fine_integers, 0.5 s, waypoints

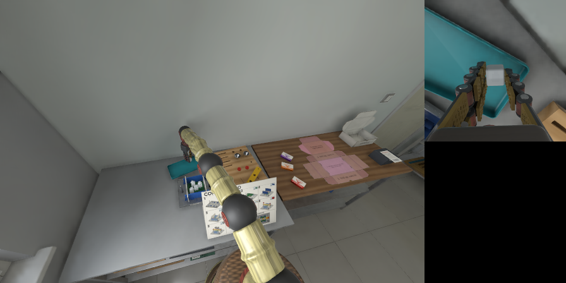R 831 290 914, 0 0 -100, 80 -60 0, 27. Base. Camera 66 188 1833, 71 -8 -70, -10 -99 0
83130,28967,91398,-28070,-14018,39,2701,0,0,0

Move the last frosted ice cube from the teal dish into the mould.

78222,27709,99440,-24595,-19430,62,2136,-7,-1,2
